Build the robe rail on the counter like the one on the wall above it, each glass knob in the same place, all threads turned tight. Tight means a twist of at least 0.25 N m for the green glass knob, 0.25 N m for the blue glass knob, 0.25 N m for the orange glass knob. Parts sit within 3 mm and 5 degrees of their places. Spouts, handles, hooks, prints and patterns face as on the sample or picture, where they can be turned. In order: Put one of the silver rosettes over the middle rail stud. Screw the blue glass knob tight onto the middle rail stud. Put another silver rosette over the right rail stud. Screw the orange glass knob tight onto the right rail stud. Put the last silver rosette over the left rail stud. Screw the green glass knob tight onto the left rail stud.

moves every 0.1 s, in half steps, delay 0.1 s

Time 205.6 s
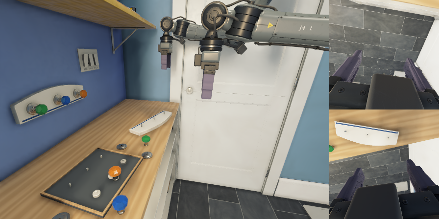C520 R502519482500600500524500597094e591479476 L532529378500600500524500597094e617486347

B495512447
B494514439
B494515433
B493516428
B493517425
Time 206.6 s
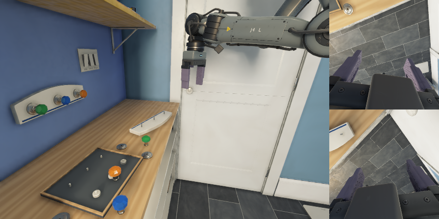C520 R553519515500600500569500572094e625479466 L527529410500600500569500572094e586486341

B495513442
B495511451
B496509461
B497507471
B498504482
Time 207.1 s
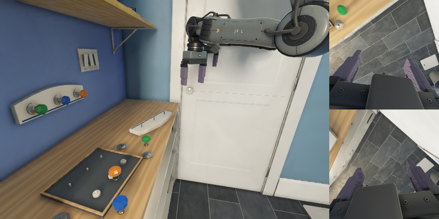C520 R575519520500600500582500557094e638479458 L529529422500600500582500557094e573486344

B499501493
hold
hold
hold
hold
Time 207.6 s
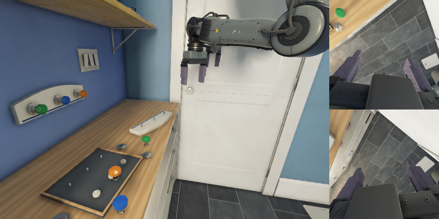C520 R577519521500600500583500556094e640479456 L530529424500600500583500556094e571486344

hold
R500506500e500506500 L500506500e500506500
R500518500e500518500 L500518500e500518500
R500530500e500530500 L500530500e500530500
R500540500e500538500 L500540500e500538500
R500548500e502542499 L500548500e500540500
R500548500e502542499 L500548500e502540499
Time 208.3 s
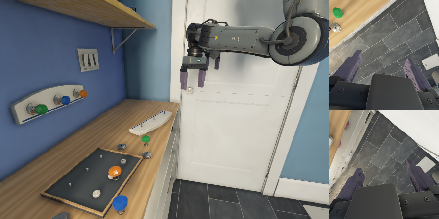C520 R577526521500600500583500556094e640484456 L530535424500600500583500556094e571491344

R500546500e500540500 L500544500e500540500
R500538500e500540500 L500538500e500540500
R500538500e500540500 L500538500e500540500
R500540500e500540500 L500540500e500540500
R500540500e500540500 L500540500e500540500
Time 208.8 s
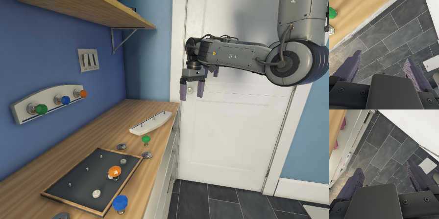C520 R577538521500600500583500556094e640496456 L530548424500600500583500556094e572503344

R500540500e500540500 L500540500e500540500
R500540500e500540500 L500540500e500540500
R500538500e500540500 L500538500e500540500
R500538500e500540500 L500538500e500540500
R500538500e500540500 L500538500e500540500
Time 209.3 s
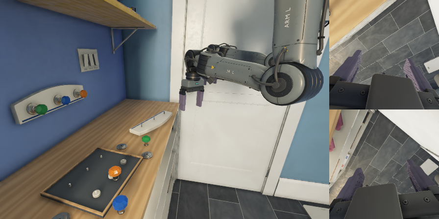C520 R577549521500600500583500556094e640507456 L530559424500600500583500556094e572514344

R500538500e500540500 L500540500e500540500
R500538500e500540500 L500538500e500540500
R500532500e498540501 L500530500e498540501
R500518500e498530501 L500518500e498532501
R498506501 L500508500
